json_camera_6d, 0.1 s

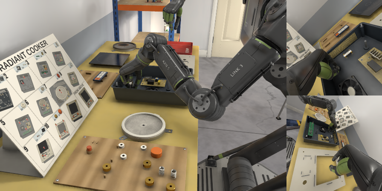R 149 -333 1275, -1 88 47, -68 34 -65, 6, tips 15 32 125, 16 61 125, 6 43 74, -10 41 66, -22 39 59. L -47 -33 1050, 3 87 50, 95 13 -27, 2, tips 16 -35 124, 16 -59 125, 7 -45 62, -10 -43 56, -22 -42 51. Base. Camera 506, 0 -88 -47
{"right": {"position": [0.149, -0.333, 1.275], "rotation": [0.735, 0.321, -0.597, -0.678, 0.340, -0.652], "gripper": 0.006, "thumb": [0.015, 0.032, 0.125], "index": [0.016, 0.061, 0.125], "middle": [0.006, 0.043, 0.074], "ring": [-0.010, 0.041, 0.066], "little": [-0.022, 0.039, 0.059]}, "left": {"position": [-0.047, -0.033, 1.050], "rotation": [0.300, -0.481, 0.824, 0.954, 0.126, -0.274], "gripper": 0.002, "thumb": [0.016, -0.035, 0.124], "index": [0.016, -0.059, 0.125], "middle": [0.007, -0.045, 0.062], "ring": [-0.010, -0.043, 0.056], "little": [-0.022, -0.042, 0.051]}, "base": [0.000, 0.000, 0.000]}

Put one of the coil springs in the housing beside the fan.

{"right": {"position": [0.149, -0.333, 1.276], "rotation": [0.735, 0.322, -0.597, -0.678, 0.341, -0.652], "gripper": 0.006, "thumb": [0.015, 0.032, 0.124], "index": [0.015, 0.062, 0.125], "middle": [0.006, 0.043, 0.074], "ring": [-0.010, 0.040, 0.066], "little": [-0.021, 0.039, 0.060]}, "left": {"position": [-0.046, -0.027, 1.053], "rotation": [0.300, -0.480, 0.824, 0.954, 0.128, -0.273], "gripper": 0.000, "thumb": [0.017, -0.044, 0.121], "index": [0.018, -0.050, 0.123], "middle": [0.007, -0.045, 0.062], "ring": [-0.010, -0.043, 0.056], "little": [-0.022, -0.042, 0.051]}, "base": [0.000, 0.000, 0.000]}
